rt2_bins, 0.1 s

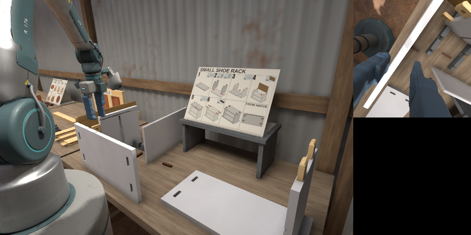R 475 172 1100, 1 -1 -100, 100 -5 1, 40. Base. Camera -188 -431 1361, 88 34 -33, 35 -94 -5

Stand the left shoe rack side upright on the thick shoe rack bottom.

0 128 127 128 128 128 128 142 129 129 128
